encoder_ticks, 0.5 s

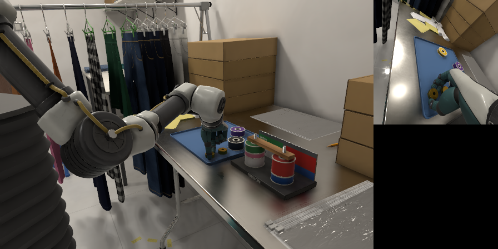R joints 10 33 91 45 -63 -20, 486 -393 18, 0 0 -100, 95 31 0, 24, tips 15 27 124, 24 66 125, 6 66 124, -10 40 63, -21 39 57. Torso joints 343. Base. Camera -191 -707 384, 81 47 -34, 48 -87 -6
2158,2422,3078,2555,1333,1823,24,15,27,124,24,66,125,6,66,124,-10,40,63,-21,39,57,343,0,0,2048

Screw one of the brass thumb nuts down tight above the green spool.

2158,2452,3101,2588,1316,1824,9,16,32,122,23,63,124,6,64,125,-10,41,59,-20,40,54,343,0,0,2048
